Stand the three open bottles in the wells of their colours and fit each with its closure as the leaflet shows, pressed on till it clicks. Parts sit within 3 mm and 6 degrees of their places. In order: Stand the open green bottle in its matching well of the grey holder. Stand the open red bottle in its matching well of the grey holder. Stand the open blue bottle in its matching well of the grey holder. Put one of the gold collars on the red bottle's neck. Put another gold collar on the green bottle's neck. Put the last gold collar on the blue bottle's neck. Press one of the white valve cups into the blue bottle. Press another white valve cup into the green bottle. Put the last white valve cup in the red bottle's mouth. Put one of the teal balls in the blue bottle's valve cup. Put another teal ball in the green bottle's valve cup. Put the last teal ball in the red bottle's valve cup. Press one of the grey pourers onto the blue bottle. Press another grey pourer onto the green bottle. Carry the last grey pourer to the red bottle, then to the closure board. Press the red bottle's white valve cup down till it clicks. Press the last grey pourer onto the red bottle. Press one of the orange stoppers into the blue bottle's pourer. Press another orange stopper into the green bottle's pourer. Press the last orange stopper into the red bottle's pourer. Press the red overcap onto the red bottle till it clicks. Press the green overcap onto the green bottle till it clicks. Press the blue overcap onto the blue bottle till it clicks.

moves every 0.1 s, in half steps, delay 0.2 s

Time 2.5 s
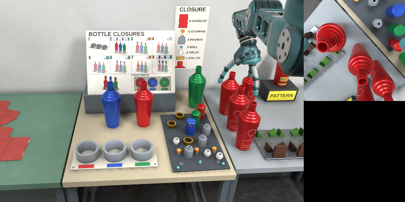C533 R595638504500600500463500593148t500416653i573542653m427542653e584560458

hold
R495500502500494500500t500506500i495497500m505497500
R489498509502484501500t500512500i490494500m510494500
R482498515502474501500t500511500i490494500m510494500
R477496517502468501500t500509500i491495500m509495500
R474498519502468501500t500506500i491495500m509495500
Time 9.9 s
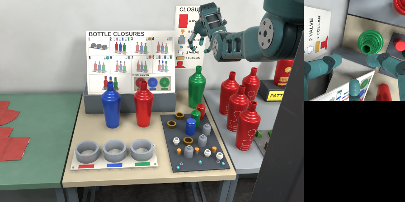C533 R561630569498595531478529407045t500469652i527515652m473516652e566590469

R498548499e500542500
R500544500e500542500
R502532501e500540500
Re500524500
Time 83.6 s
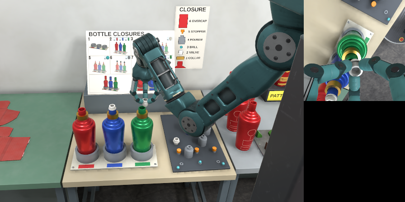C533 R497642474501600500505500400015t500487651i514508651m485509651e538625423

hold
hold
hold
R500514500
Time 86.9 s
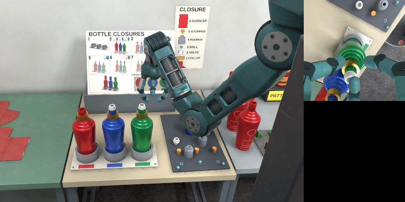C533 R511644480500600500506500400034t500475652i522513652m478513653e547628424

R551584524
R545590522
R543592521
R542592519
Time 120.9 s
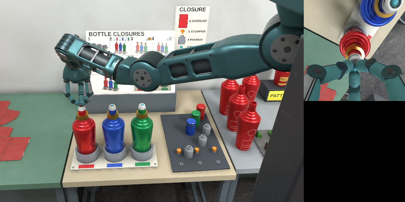C533 R442643469500600500508500400006t500489652i510506652m490506652e504589425

R500504500
hold
hold
hold
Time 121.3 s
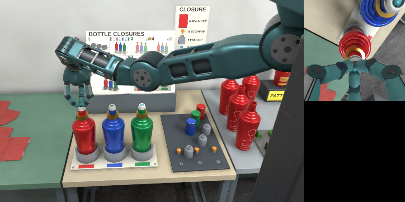C533 R442644469500600500508500400006t500489652i510506652m490506652e504589425

hold
Rt500503499i496498498m504498498
Rt500501500i499500500m501500500
Rt500499500i501501500m499500500
Rt500498500i502501500m499501500
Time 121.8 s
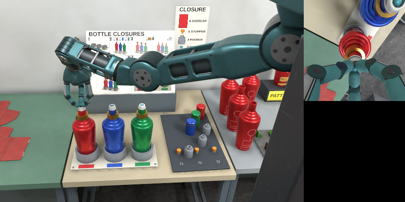C533 R442644469500600500508500400007t500489652i510506652m489506652e504589425

Rt500498499i502501500m498501499
Rt500497499i503502500m498501499
Rt500492500i509505501m494504500
Ri510506501
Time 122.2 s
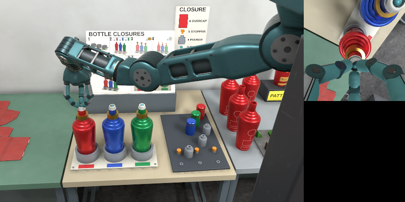C533 R442645469500600500508500400010t500487652i511506652m488507652e504589425

hold
Ri502501500
R502490501t500495500i503502500m495503500
R506476502t500490500i507504500m491505500
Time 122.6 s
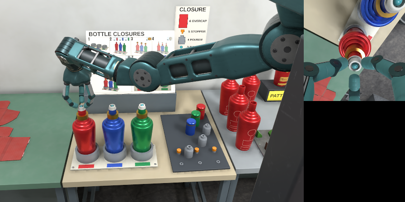C533 R442645469500600500508500400027t500479652i520512652m482510652e504589425

R521472512
R546482525500502500500
R570494537i502501500
R585502547500504500500
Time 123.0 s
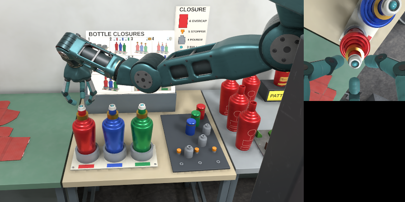C533 R445640471500600500508500400043t500470652i526515652m475515652e507594426

R593510549
R596516548499504497500
R594524541499504497500
R595530537500504500500
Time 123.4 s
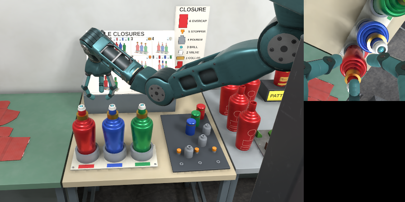C533 R466642482500600500505500400045t500469652i527515652m473515652e519607430

R595534531500506500500
R595538526501506498500
R597542521501506498500
R597544514500506500500
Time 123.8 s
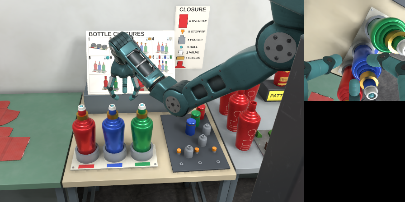C533 R487649490500600500501500400045t500469652i527515652m473515652e533618431

R596544510500506500500
R595546508500506500500
R597548506499506497500
R596548504500506500500
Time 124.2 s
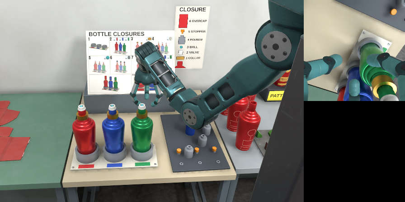C533 R506658492499600500497500400045t500469652i527515652m473515652e547627428

R595546501500506500500
R594548497501508498500
R592548496501508498500
R593548494500506500500
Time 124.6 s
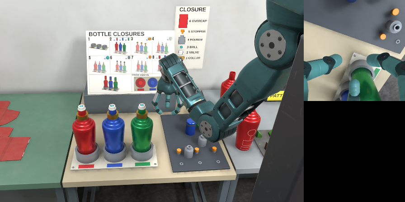C533 R529669493500600500491500400045t500469652i527515652m473515652e559633421

R595548495500506500500
R596548493
R587546492501504498500
R572538493501506498500
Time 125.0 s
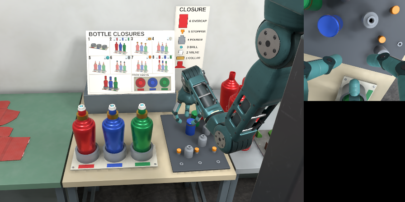C533 R548679492499600500487500401045t500469652i527515652m473515652e569637413

R551526494
R522510499
hold
hold
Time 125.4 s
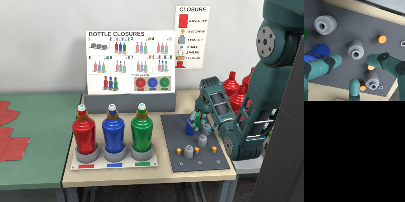C533 R562686490500600500485500401045t500469652i527515652m473515652e572638409

hold
R500522500
R500546500
R501554498
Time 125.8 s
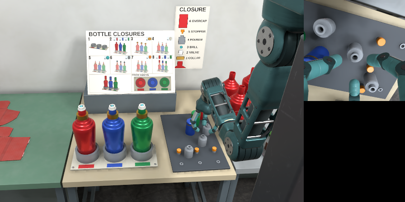C533 R561686491500600500485500401045t500469652i527515652m473515652e572638409

R500548500t500503500i498499500m502499500
R500540500t500505500i496497500m504498500
R500528500t500505500
R500514500t500505500i496497500m504498500
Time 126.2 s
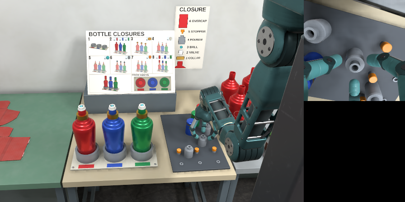C533 R561698491500600500485500401041t500472652i525515652m475515652e572638409

Rt500505500i496497500m504498500
Rt500505500i496497500m504498500
Rt500501500i498499500m504498500
Rt500507497i490494496m509495496
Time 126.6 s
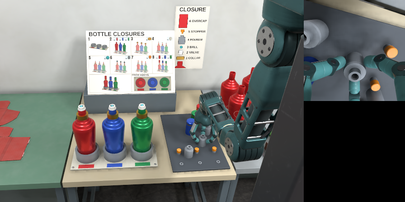C533 R561700491500600500485500401032t500477653i521512653m478512653e572638409

Rt500522489i473484483m527485484
R500498500t500533480i461477469m538478470
R500482500
R496464499
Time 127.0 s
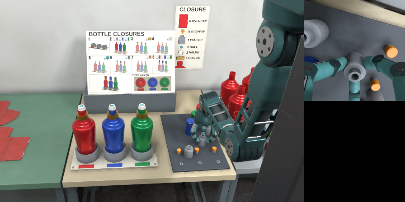C533 R561700491500600500485500401028t500479652i520511652m480511652e572638409

R477448500i462478469m537478470
R456440499500498500500t500532480i461478468m538478469
R441434501500496500500t500533478i460477465m540477466
R430434501500496500500t500535477i459476463m541476464
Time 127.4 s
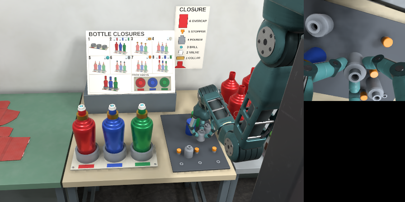C533 R556689490500600500485500401027t500479652i519511652m480511651e571638409

R423434501500496500500t500534477
R422434500497496501500
R422434500497496501500
R422434500
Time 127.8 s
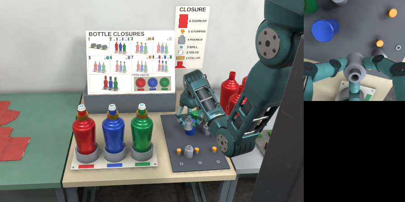C533 R540675490500600500488500401027t500479651i519511652m480511651e565636415

R422436498500496500500
R422436498
R420438498
R421440496498498499500
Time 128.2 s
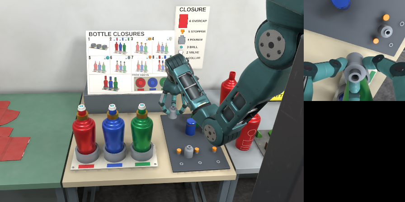C533 R521659490500600501491501400027t500479651i519511652m480511651e555631423

R420442493497496501500
R419442491499496502500
R417444484
R414448479500498500500
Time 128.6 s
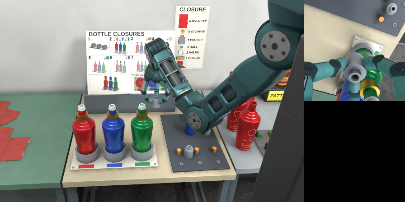C533 R503646488500600500493500400027t500479651i519511652m480511651e542624429

R413456470
R414466462500498500500
R414478455
R417486452499498502500
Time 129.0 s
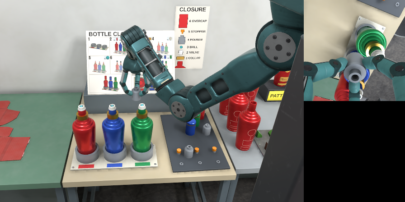C533 R484637481500600500494500400027t500479651i519511652m480511651e529616430

R428496456
R445504464
R471506479
R491502495
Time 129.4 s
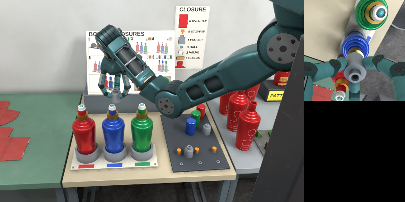C533 R471637472500600500495500400027t500479651i519511652m480511651e520611426

hold
hold
hold
hold
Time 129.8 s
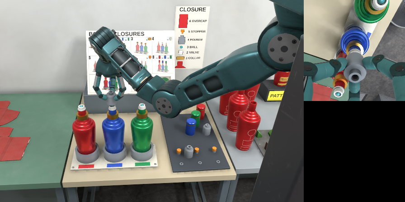C533 R470637472499600500495500400027t500479651i519511652m480511651e520610425

R501500498
R503500499
hold
hold
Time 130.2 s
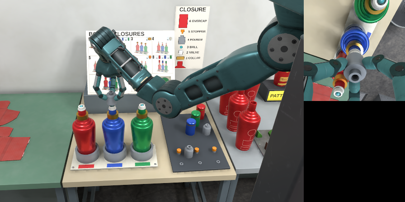C533 R470637472499600500495500400027t500479651i519511652m480511651e520611425

hold
hold
R500516500501500498500
R499530502
R499538502
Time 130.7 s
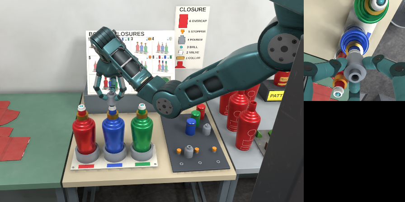C533 R470638472499600500495500400027t500479651i519511652m480511651e520611425

R500538500
R500534500
R500528500
R500526500
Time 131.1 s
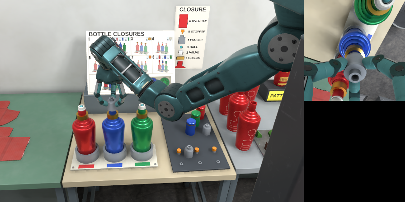C533 R470646472500600500495500400027t500479651i519511652m480511651e522613424

R503524499
R503526499
R500524500
R499514502
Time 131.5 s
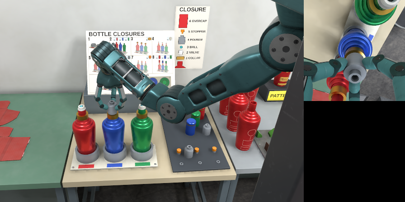C533 R470648472499600501495501400027t500479651i519511651m481511651e523614423

R500506500
R500498500
R500492500
R500492500
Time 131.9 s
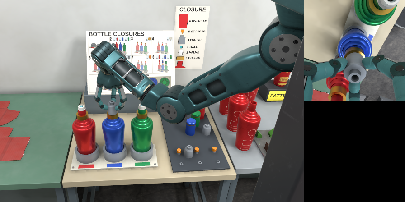C533 R470648472500600500495500400027t500479651i519511651m481511651e522614424

hold
R502492501
hold
hold
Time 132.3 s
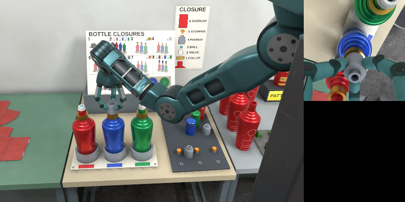C533 R470647472500600500495500400027t500479651i519511651m481511651e522614424

R500496500
Rt500527485i467481476m533481476
R501502498t500510496i487493494m513493494
R501506498t500499500i500500501m500500501
Rt500499500i501500500m499500500
